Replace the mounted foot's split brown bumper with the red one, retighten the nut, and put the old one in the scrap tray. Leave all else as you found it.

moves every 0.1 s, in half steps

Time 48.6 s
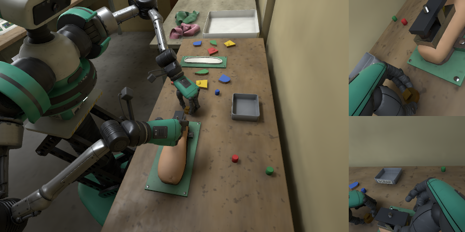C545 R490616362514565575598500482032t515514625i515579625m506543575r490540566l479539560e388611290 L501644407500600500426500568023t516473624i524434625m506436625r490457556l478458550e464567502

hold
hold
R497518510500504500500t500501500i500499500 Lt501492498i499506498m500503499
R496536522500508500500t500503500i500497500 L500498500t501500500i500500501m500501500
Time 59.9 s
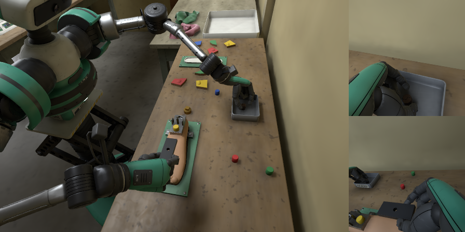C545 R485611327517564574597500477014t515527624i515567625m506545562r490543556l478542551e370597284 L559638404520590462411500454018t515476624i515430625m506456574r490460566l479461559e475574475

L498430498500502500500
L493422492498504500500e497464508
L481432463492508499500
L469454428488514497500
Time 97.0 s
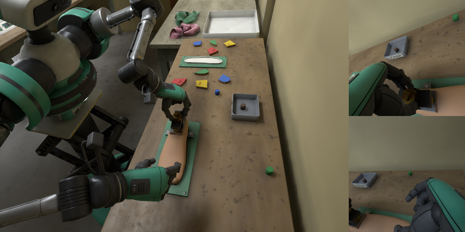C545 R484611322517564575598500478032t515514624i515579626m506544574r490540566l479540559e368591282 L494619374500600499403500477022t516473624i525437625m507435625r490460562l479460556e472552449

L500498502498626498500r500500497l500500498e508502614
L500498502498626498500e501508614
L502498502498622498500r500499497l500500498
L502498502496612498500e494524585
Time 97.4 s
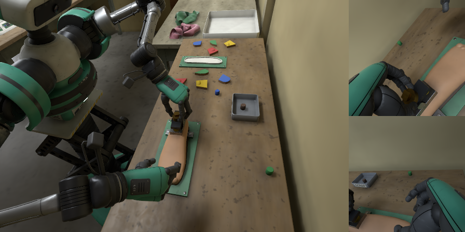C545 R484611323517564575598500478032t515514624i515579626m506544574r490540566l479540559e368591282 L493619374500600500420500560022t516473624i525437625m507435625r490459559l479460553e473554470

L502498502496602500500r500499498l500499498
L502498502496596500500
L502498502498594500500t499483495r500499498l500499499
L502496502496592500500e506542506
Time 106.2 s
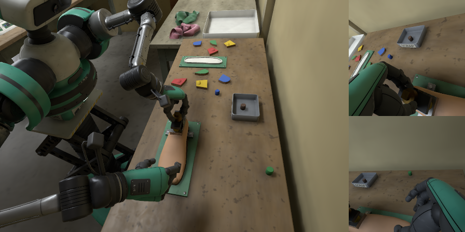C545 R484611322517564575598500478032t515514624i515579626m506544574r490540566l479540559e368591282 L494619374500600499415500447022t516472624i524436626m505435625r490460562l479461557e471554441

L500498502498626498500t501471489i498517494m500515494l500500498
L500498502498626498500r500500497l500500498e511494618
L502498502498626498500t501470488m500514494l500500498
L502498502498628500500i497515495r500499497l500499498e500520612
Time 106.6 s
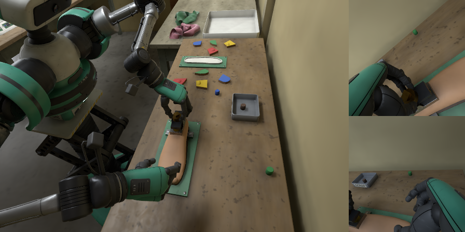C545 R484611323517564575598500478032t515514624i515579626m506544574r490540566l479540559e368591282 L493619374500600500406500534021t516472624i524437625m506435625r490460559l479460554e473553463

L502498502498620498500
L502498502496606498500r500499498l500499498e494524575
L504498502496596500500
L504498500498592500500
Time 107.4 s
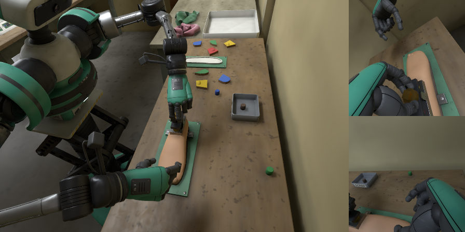C545 R484611323517564575598500478032t515514624i515579626m506544574r490540566l479540559e368591282 L493620374500600499498501600021t520472624i525436626m505436625r490458556l478458551e474568479

Lt494470489m500512495r500499499
hold
Lt495477492i497512496m500509496r500499500
Lt498492498i499504499m500503499r500500501
Lt500501500i500499500m500499500
Lt500501500m500499500r500501500
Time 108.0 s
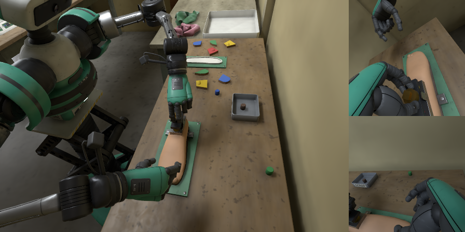C545 R484611323517564575598500478032t515514624i515579626m506544574r490540566l479540559e368591282 L493620374500600499498501600024t520474624i525435626m505435625r490457556l478458551e474568479

Lt499501500i500498500m500498500
L500498500t499501500i500498500m500498500
Lt498504500i500493500m500494500r500500501l500501501
Lt496508500i500491500m501492500r500501502
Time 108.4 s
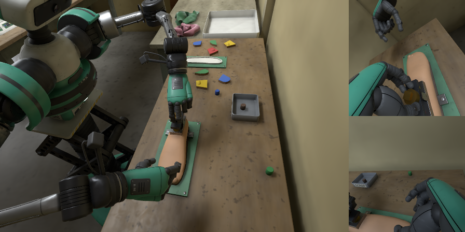C545 R484611323517564575598500478032t515514624i515579626m506544574r490540566l479540559e368591282 L493619374500600499499501600030t520477625i525432626m505432625r490458556l478458551e474568479

Lt495507500i499493500r500501506l501502505
Lt497502500r500501504l501501503
Ll501501506
Li500501500r500500502
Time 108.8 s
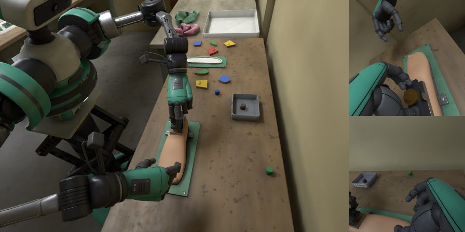C545 R484611323517564575598500478032t515514624i515579626m506544574r490540566l479540559e368591282 L493619374500600499499501600042t516482625i524425626m506426625r490459561l479460556e474568479

Ll500501504
Lr500500502
Lt499499500r500500502
Lr500500502
Lr500500502
L500496500t500502500i500498500m500498500
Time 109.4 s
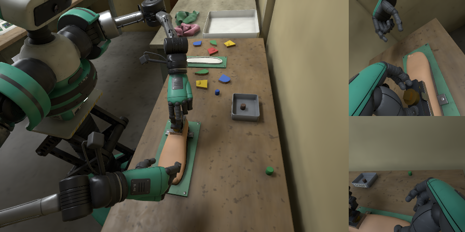C545 R484611323517564575598500478032t515514624i515579626m506544574r490540566l479540559e368591282 L493619374500600499499501600040t515481625i524426626m506426625r490459565l478461560e474568479

L500480502t500508500i500492500m500492500
L500460502500496502500t500510500i499490500m500490500
L500448502499474508500
L502444504495450516500
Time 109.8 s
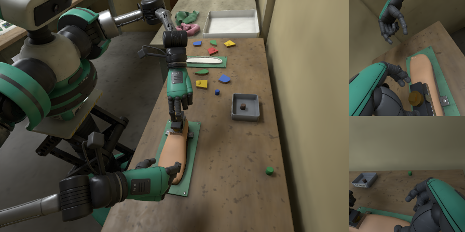C545 R484611323517564575598500478032t515514624i515579626m506544574r490540566l479540559e368591282 L493613374498600499492501600058t515489625i523417626m506416626r490459566l478461560e474565480

L505442514492430525500
L506444532486422533500
L511452563477424540500
L513462595467430543500e443514619
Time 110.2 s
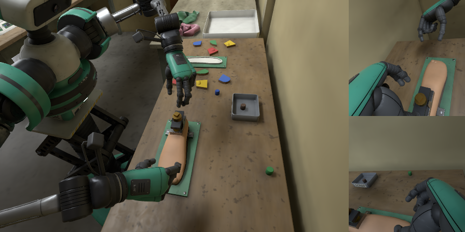C545 R484611322517564575598500478032t515514624i515579626m506544574r490540566l479540559e368591282 L494602380480596482443504582060t515491625i523416626m506416625r490459566l478461560e469561491

L514470613461436543500e423526630
L512476611463444539500e416530615
L509484588470458532500e428530584
L506488558480474522500e448518552
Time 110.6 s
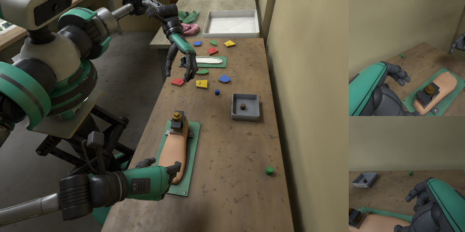C545 R484611323517564575598500478032t515514624i515579626m506544574r490540566l479540559e368591282 L496596400470580448415503553060t515491625i523416626m506416625r490459566l478461560e453566514

L504496526491488511500
L503498508498496504500
hold
L500500500500500500500
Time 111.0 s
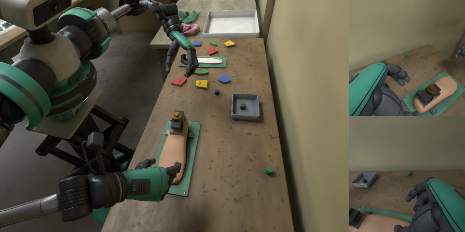C545 R484611322517564575598500478032t515514624i515579626m506544574r490540566l479540559e368591282 L497595403469576443412500547060t515491625i523416626m506416625r490459566l478461560e450567517

hold
hold
hold
hold
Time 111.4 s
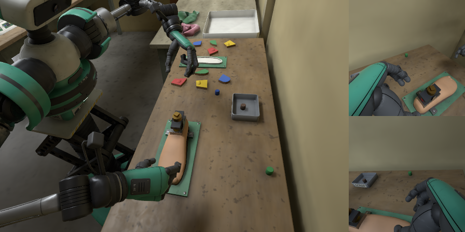C545 R484611323517564575598500478032t515514624i515579626m506544574r490540566l479540559e368591282 L497595403470576443412500547060t515491625i523416626m506416625r490459566l478461560e450567517

hold
hold
hold
hold
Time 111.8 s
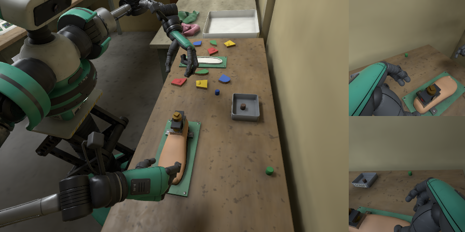C545 R484611323517564575598500478032t515514624i515579626m506544574r490540566l479540559e368591282 L497595403470576443412500547060t515491625i523416626m506416625r490459566l478461560e450567517

done
